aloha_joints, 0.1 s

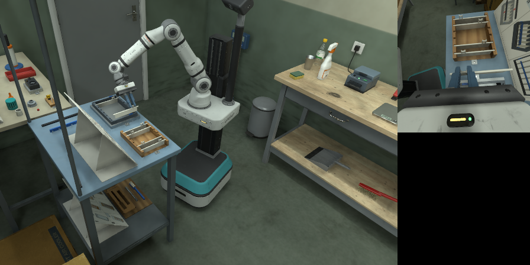R joints 37 26 103 -140 -74 -131, 515 -167 120, 18 64 -74, 96 -27 0, 15. Torso joints 425. Base. Camera 1565 912 1071, -68 -41 -60, -56 83 7
[0.644, 0.447, 1.803, -2.437, -1.291, -2.283, 0.14, 0.425, 0.000, 0.000, 0.000]

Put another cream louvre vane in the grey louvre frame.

[0.718, 0.489, 1.746, -2.478, -1.337, -2.319, 0.00, 0.425, 0.000, 0.000, 0.000]
